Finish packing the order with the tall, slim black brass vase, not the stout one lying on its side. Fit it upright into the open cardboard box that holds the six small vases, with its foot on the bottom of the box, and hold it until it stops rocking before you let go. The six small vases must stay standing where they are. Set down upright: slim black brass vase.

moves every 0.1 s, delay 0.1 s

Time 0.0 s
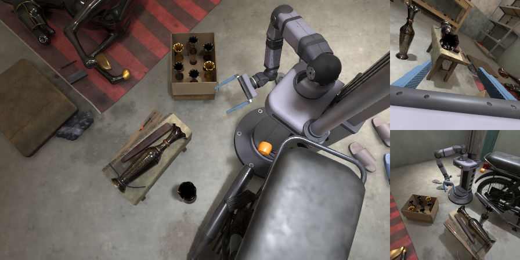C571 R536785388412524460453461579128e591695438

hold
R499501496500499500500
R497502491499498499500
R494503481499496497500
R490505470498494496500
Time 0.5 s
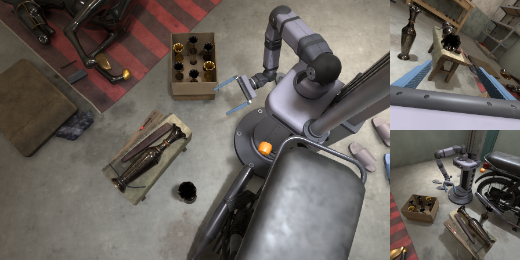C571 R534786384413525457450463578128e587695437

R488507459497492495500
R488508451497490493500
R489508448497489492500
R489508447497489492500
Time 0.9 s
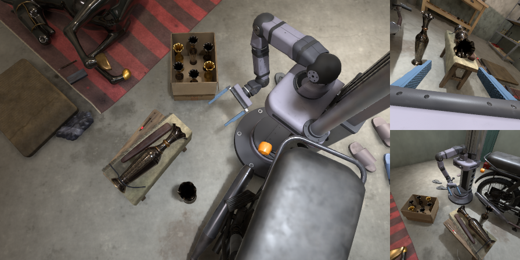C571 R529789364423531444436472571128e566695425

R489508446498489492500
R489508446498489492500
R488507447499490492500
R487506448500491492500
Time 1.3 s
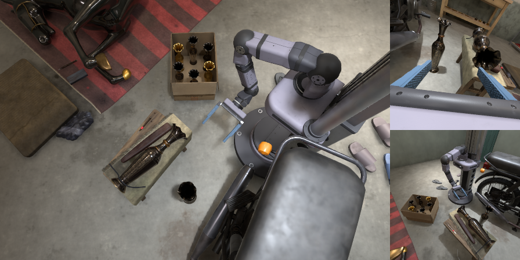C571 R524793341438538431423482561128e547693400

R485505449500491492500
R483505449500492492500
R481504451501493493500
R480504451502494493500
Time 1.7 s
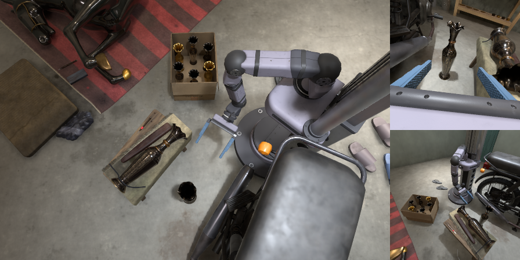C571 R518795323450544425415491552128e540689380

R478502453503495493500
R478501453504497493500
R478500458505499494500
R479499464505500495500
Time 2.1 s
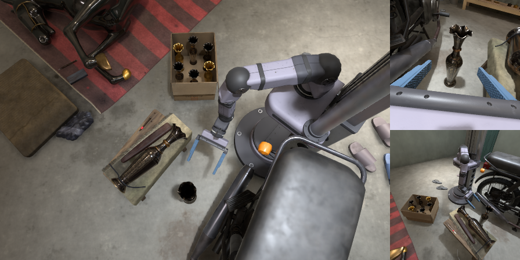C571 R507797301460554426411498546128e540682354

R484498474504500496500
R489497483503500497500
R494499491
R497499496
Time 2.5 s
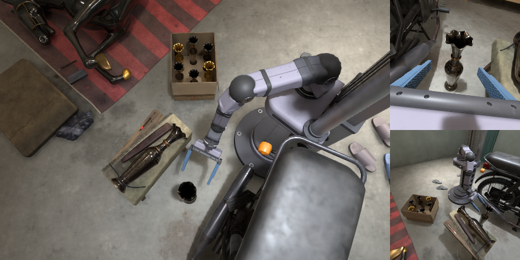C571 R501796292463559428411500546128e542679347

hold
hold
R500501500
R498502497
R496502493
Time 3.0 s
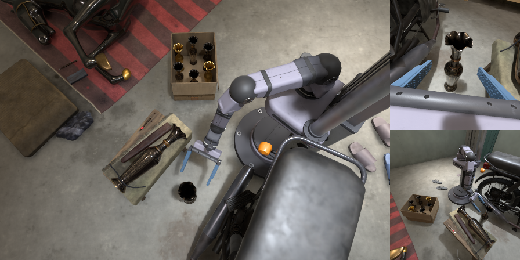C571 R501796292463559428411500546128e542679347

R493504486
R490506480
R488508476
R486508474500500500481
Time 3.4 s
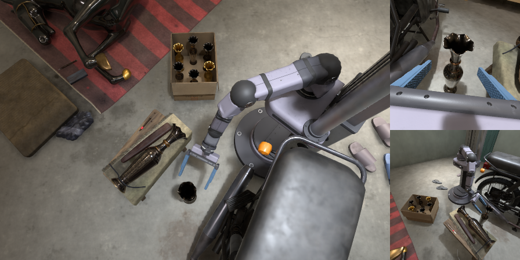C571 R498798287463559428411500546128e543682344

R487507474
R489506478500500500470
R492504483
R494503488501501500481
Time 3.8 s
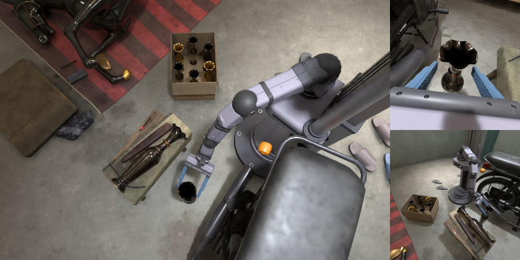C571 R492801275463559428411500546090e546689338

R496502491
R497502494500500500500
R498502497
hold
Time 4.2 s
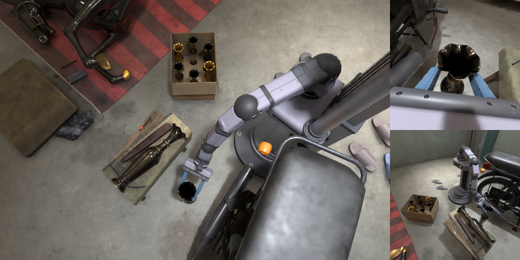C571 R490802272463559429411500546071e547691336

R500500500
R500500500500500501460
R500500500500500501460
R500500500500500500460
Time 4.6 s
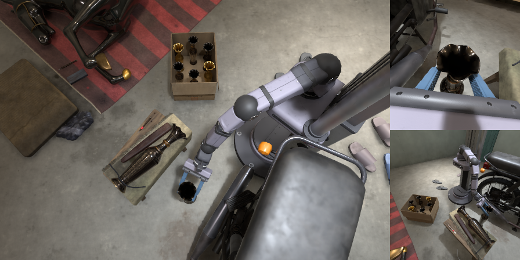C571 R490802272462559428411499546043e547691336

R500500500500500500490
R500499500500500500490
R501495500500500500490
R500490499
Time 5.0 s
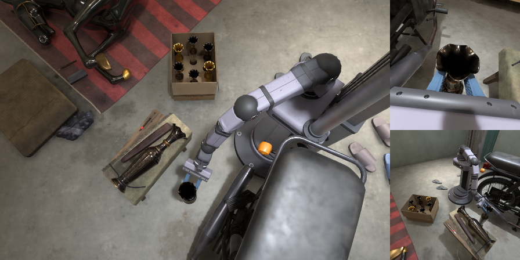C571 R490802272462559429411499546042e547690336

R499479499
R499470499
R499463500
R500460500
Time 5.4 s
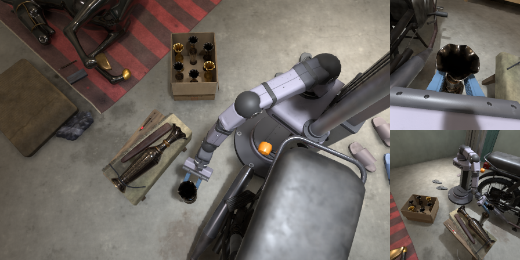C571 R490794272462559429411500546042e546684336

R500463500
R500469500
R500478500
R500485500
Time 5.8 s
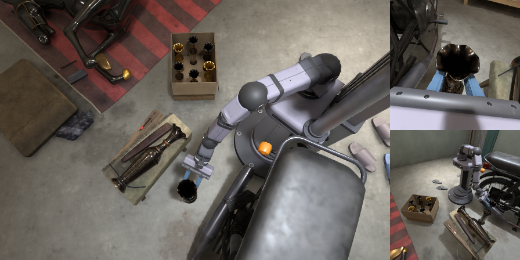C571 R490779272462559429411500546042e547668336

R500492500
hold
hold
hold
R502494503
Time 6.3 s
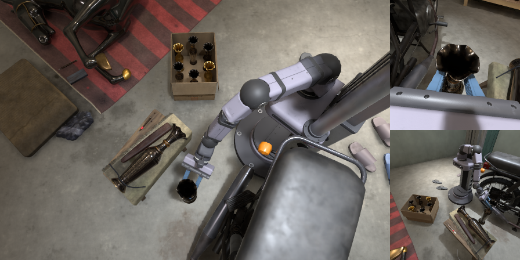C571 R490778272462559429411499546042e548666336

R504488507499501499500
R506479512
R508471517500501500500
R511463523500502501500
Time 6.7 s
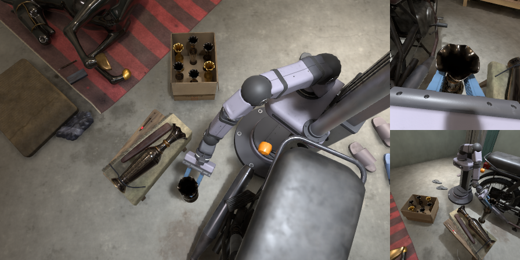C571 R492772275462559429412501547042e549658339

R513458527500503501500
R514455529500503500500
R513455531500503500500
R513455532500504500500
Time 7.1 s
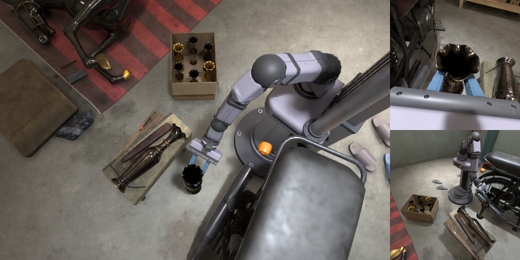C571 R497756285459559430414500551042e554643345

R512455533499504500500
R511456535499505500500
R510457536500506500500
R510457537500506500500
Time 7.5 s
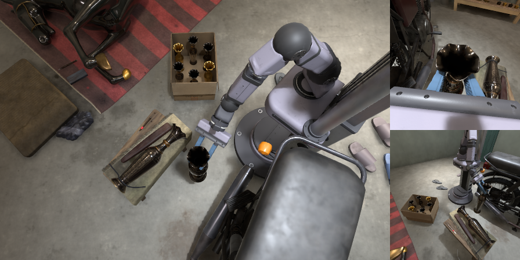C571 R503736301454559433418501557042e570622357

R509458538500506500500
R507460540500507500500
R506460541500508501500
R504461543500510501500
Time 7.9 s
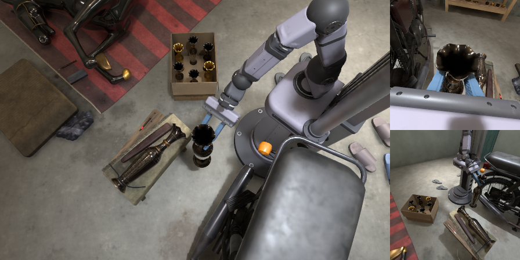C571 R506720315449559437423501564042e584613364

R502464545500511500500
R500468549500512500500
R499473552501513500500
R497479555501514500500
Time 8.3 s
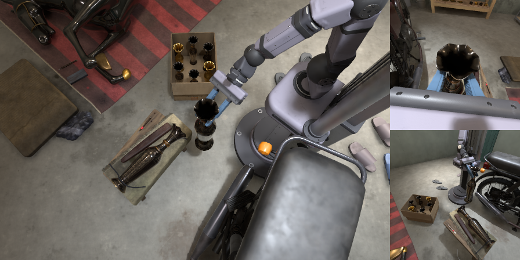C571 R508704337438558447435501576041e607607369

R495485558500515500500
R494490560500516501500
R493494561500517501500
R493498560500517500500
